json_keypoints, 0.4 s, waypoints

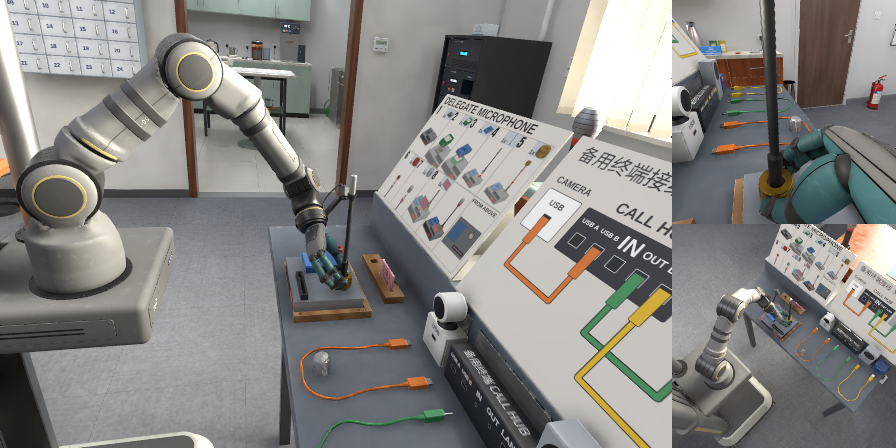R 507 -26 858, 60 -38 -71, -54 -84 -1, 24, tips 11 21 104, 22 56 106, 7 59 106. Base. Camera 331 -648 1266, 22 88 -42, 98 -20 8
{"arm": {"points": [435.5, 19.4, 943.0, 518.9, -7.3, 858.1, 495.2, -44.3, 857.8], "thumb": [10.6, 21.1, 103.9], "index": [21.7, 56.3, 106.0], "middle": [6.7, 58.9, 105.9]}, "base": [0.0, 0.0, 0.000]}

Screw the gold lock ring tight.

{"arm": {"points": [475.2, 54.9, 942.8, 521.4, -17.9, 858.0, 494.2, -29.2, 858.0], "thumb": [17.6, 46.9, 95.0], "index": [17.5, 39.3, 100.0], "middle": [5.2, 43.9, 99.9]}}
